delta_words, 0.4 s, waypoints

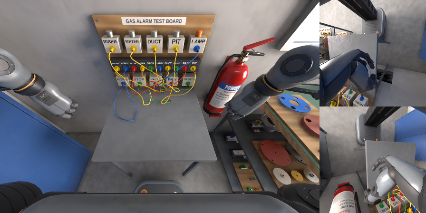R 309 325 279, 29 72 63, -63 63 -44, 40, tips 17 8 117, 27 85 119, 6 44 75, -13 40 67. L -372 326 281, -30 73 62, -63 -64 44, 7, tips 17 -30 107, 25 -62 109, 6 -44 75, -13 -40 67. Base. Head 0 50. Camera 1281, 0 76 65, 100 0 0

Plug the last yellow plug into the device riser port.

done
